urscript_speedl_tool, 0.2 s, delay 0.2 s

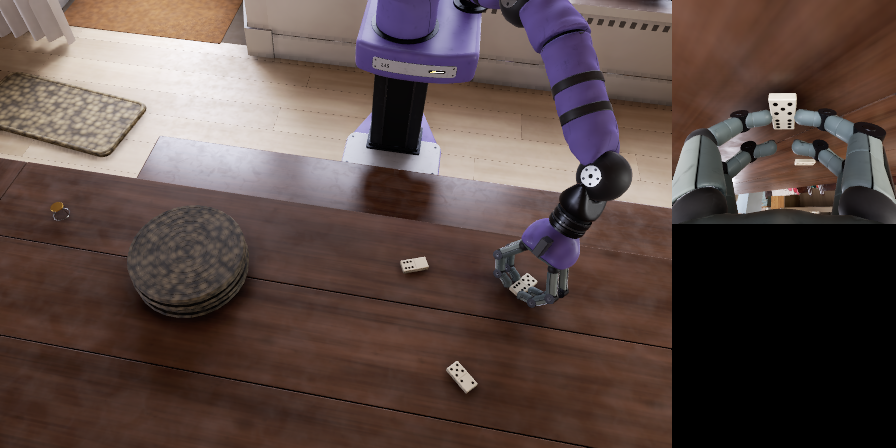R 321 838 479, -34 90 -28, 62 -1 -78, 21, tips 18 -19 130, 18 18 130, -18 16 129, -18 -16 129. Camera 855, 0 80 60, 100 0 0

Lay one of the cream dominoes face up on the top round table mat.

speedl(in_tool([-0.157, -0.156, 0.020, -0.02, 0.02, -0.11]), a=5)
rq_move(244)
set_thumb([0.000, 0.000, 0.000])
set_index([0.000, 0.000, 0.000])
set_middle([0.000, 0.000, 0.000])
set_ring([0.000, 0.000, 0.000])
